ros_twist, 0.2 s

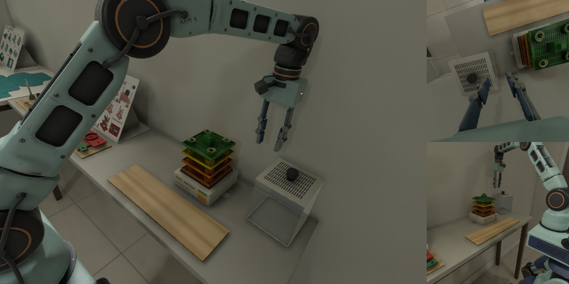R 592 -181 1067, 0 0 -100, 2 100 0, 46. Base. Camera 43 -376 1401, 69 49 -54, 62 -78 8

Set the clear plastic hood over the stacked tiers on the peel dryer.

twist: {linear: {x: -0.007, y: -0.219, z: -0.048}, angular: {x: 0.03, y: 0.00, z: -0.04}}
gripper: {position: 0.046}
cmd_vel: {linear: {x: 0.000, y: 0.000}, angular: {z: 0.00}}
